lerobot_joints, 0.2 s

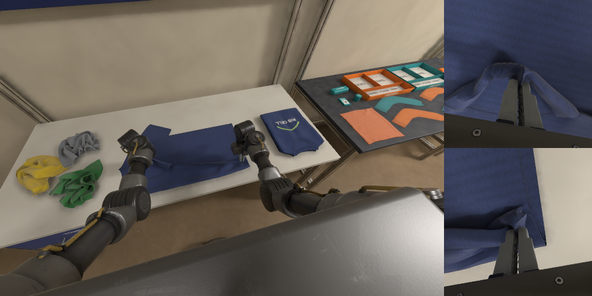R joints 25 -2 3 70 -17 -102 14, 540 -235 859, -12 0 -99, 2 -100 0, 4. L joints 37 -7 0 52 45 -81 -40, 633 246 874, 10 1 -100, 2 -100 0, 4. Torso joints 915. Base. Head -14 54. Camera 122 -19 1601, 56 -14 -81, -25 -97 0
{"right_j1.pos": 24.8, "right_j2.pos": -2.2, "right_j3.pos": 3.0, "right_j4.pos": 70.1, "right_j5.pos": -17.0, "right_j6.pos": -102.4, "right_j7.pos": 14.3, "right_grip.pos": 4, "left_j1.pos": 37.2, "left_j2.pos": -6.9, "left_j3.pos": 0.0, "left_j4.pos": 52.1, "left_j5.pos": 45.0, "left_j6.pos": -81.2, "left_j7.pos": -40.2, "left_grip.pos": 4, "t1.pos": 915.5, "forward.pos": 0.0, "left.pos": 0.0, "turn_left.pos": 0.0, "pan.pos": -14.3, "tilt.pos": 54.3}

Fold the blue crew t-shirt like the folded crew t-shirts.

{"right_j1.pos": 25.7, "right_j2.pos": -2.1, "right_j3.pos": 3.3, "right_j4.pos": 68.0, "right_j5.pos": -16.8, "right_j6.pos": -102.1, "right_j7.pos": 14.0, "right_grip.pos": 0, "left_j1.pos": 39.4, "left_j2.pos": -7.2, "left_j3.pos": 2.2, "left_j4.pos": 46.7, "left_j5.pos": 42.5, "left_j6.pos": -79.2, "left_j7.pos": -38.7, "left_grip.pos": 1, "t1.pos": 915.5, "forward.pos": 0.0, "left.pos": 0.0, "turn_left.pos": 0.0, "pan.pos": -14.2, "tilt.pos": 54.3}
